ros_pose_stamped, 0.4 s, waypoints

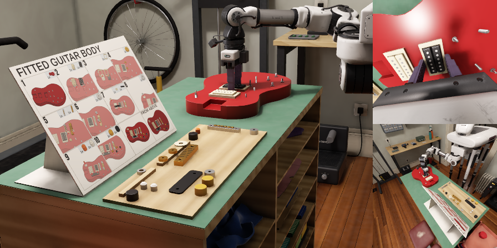R 651 -126 937, 0 -1 -100, 0 -100 1, 49. Base. Camera 70 1304 1335, 45 -83 -32, -89 -46 -5
pose: {position: {x: 0.6507, y: -0.1261, z: 0.9372}, orientation: {x: 1.000, y: 0.001, z: 0.001, w: 0.003}}
gripper: {position: 0.0488}
base: {forward: 0.0000, left: 0.0000, turn_left: 0.000}

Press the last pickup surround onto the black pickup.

pose: {position: {x: 0.6508, y: -0.1263, z: 0.9370}, orientation: {x: 1.000, y: 0.001, z: -0.002, w: 0.001}}
gripper: {position: 0.0638}
base: {forward: -0.0001, left: -0.0001, turn_left: 0.000}
